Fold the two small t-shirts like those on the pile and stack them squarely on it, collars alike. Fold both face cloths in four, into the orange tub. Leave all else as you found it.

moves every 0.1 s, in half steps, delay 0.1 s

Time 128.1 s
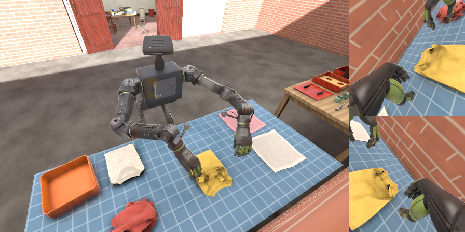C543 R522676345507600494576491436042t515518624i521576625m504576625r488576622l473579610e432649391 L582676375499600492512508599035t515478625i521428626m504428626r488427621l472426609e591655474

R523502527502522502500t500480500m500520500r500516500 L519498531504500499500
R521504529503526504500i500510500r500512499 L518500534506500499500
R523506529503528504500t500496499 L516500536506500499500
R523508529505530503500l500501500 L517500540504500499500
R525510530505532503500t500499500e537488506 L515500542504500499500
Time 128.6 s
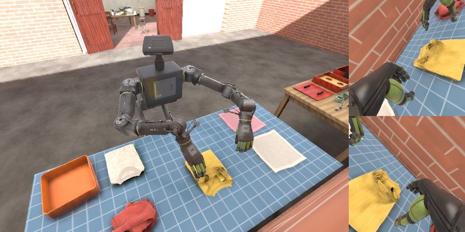C543 R528677352503600496560495420089t515495624i521599626m504599625r488599621l473597606e440648392 L587676383499600496512504599035t515478625i521428626m504428626r488427621l472426609e595655481

R525512530502534502500l500502499 L513500544506500499500
R523512529502534502500 L512500545
R523514529504534501500 L510500545504500499500
R521516527504536501500 L506502546
R520518525502536502500 L503500544
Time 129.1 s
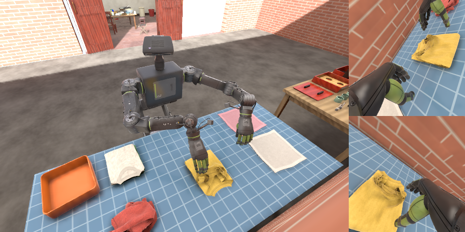C543 R534680360501600499531499405090t515494624i521599626m504599625r488599621l473597606e452647395 L591676395500600499512501599035t515478625i521428626m504428626r488427621l472426609e600656491

R518518523500536500500 L499500545
R516520522500536500500 L497500545
R513522518500534500500 L495500545
R513522516500534500500 L493500544
R512524514500532500500 L491500542
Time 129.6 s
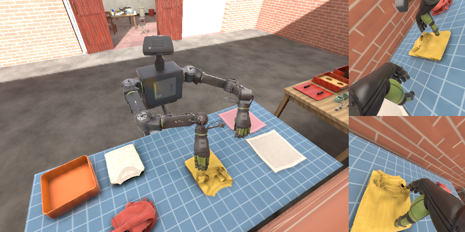C543 R539686365500600500498500400090t515494624i521599626m504599625r488599621l473597606e465649400 L591676408500600499512501599035t515478625i521428626m504428626r488427621l472426609e603656502

R511526514500530500500e540496522 L491500542
R508526513500528500500e532486519 L488500540
R508522509500526500500e536486520 L486498537
R505522507500524500500e534494521 L485502533
R503518508500522500500e530494519 L488500528
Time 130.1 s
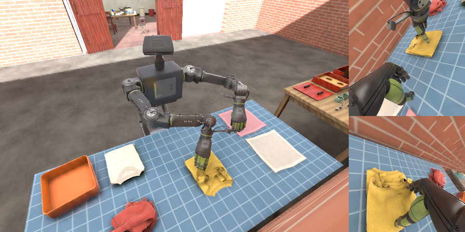C543 R542692368500600500471500404090t515494624i521599626m504599625r488599621l473596606e474647406 L588676418500600499512501599035t515478625i521428626m504428626r488427621l472426609e604655512

R501514504500514500500 L491502518
L495500507
hold
hold
hold
hold
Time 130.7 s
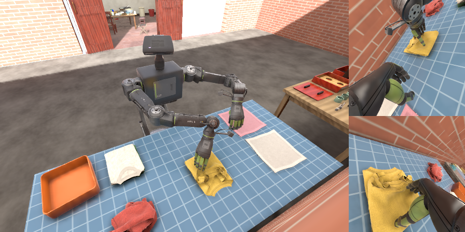C543 R543694369500600500463500407090t515494624i521599626m504599625r488599621l473596606e477647408 L587676421500600500512500599035t515478625i521428626m504428626r488427621l472426609e605655514

hold
L498498500
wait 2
L496500501
hold
R496506501
R496520501
R496530501
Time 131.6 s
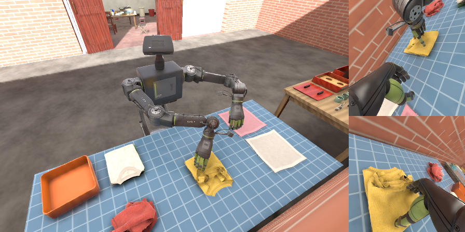C543 R543696369500600500463500407090t515494624i521599626m504599625r488599621l473596606e476648407 L587676421500600500512500599035t515478625i521428626m504428626r488427621l472426609e605655514

R498532500
R498524500 L498500500
R498514502
R498506500
R498506500
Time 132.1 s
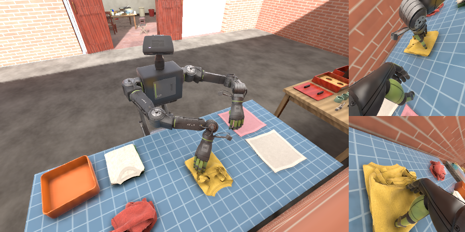C543 R543701369500600500463500407090t515494624i521599626m504600625r488599621l473596606e476651408 L587676421500600500512500599035t515478625i521428626m504428626r488427621l472426609e605655514

R498506500
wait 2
R498504502i500500499
hold
R496504501
hold
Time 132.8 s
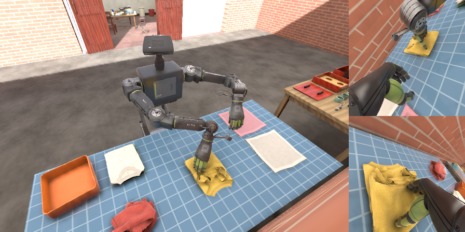C543 R542702369500600500463500407090t515494624i521599625m504600625r488599621l473596606e476651408 L587676421500600500512500599035t515478625i521428626m504428626r488427621l472426609e605655514

R498504500
Rm500499501
Ri500500501
R498504500502498498500
R497504505502490498500
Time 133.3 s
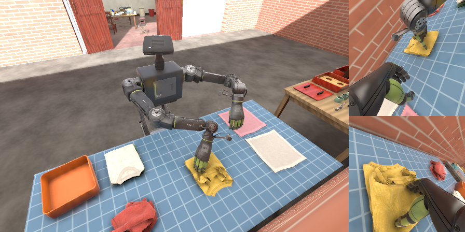C543 R543702369500600500463500407091t515494624i521600625m504600626r488599621l473597606e476651408 L587676421500600500512500599035t515478625i521428626m504428626r488427621l472426609e605655514

R493504507500478500500
R493504509500472500500t500501500m501498500
R495506509502472500500
R495506509502472500500i500499500
R493504509502470498500
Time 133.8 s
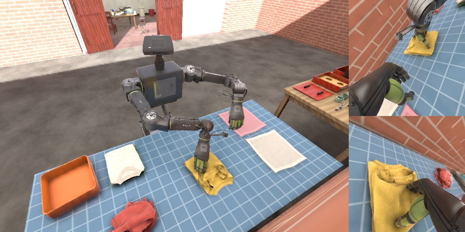C543 R541702370500600499485499401089t515495624i521600626m504599625r488599621l473597606e468652402 L587676421500600500512500599035t515478625i521428626m504428626r488427621l472426609e605655514

R494504511502470498500
R496506511502472500500t499499500i501499500
R496506511500472500500
R493506509500470500500
R494506511502470500500
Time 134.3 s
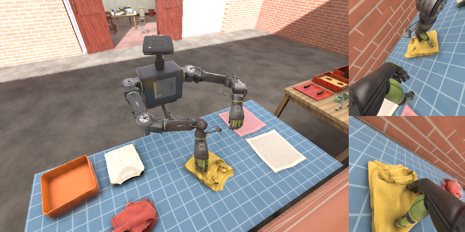C543 R540702373500600499512499401090t515494624i522599625m504599625r488599621l473597606e460653398 L587676421500600500512500599035t515478625i521428626m504428626r488427621l472426609e605655514

R494506511502472500500
R496506511502472500500
R495506509502470500500i499500500
R494506511502470500500
R494506511502472500500m501500501
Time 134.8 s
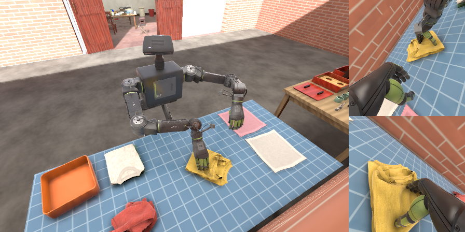C543 R539702375501600499537499407090t515494625i521599625m504599625r488599621l473597606e452653395 L587676421500600500512500599035t515478625i521428626m504428626r488427621l472426609e605655514

R494506511502472500500
R494506511502470500500
R494506511502470500500m501499500
R496506511502472500500
R495506507502482500500m501498500
